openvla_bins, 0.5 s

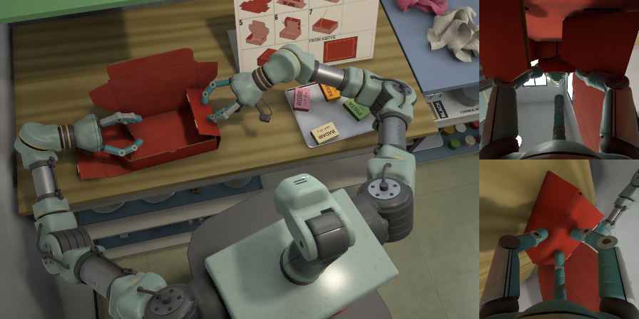R -72 -131 1183, -80 44 40, -52 -18 -84, 43, tips 0 -29 147, 25 16 147, -25 16 147. L -272 -83 1149, 91 -17 39, -41 -52 75, 60, tips 0 38 147, 33 -18 147, -33 -19 146. Base. Camera 1116, 4 -40 -91

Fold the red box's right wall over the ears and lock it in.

119 139 145 131 135 125 75 128 128 127 128 127 128 128 128 128 128 128 128 128 128 128 122 128 128 128 128 128 128 128 128 128 128 128 128
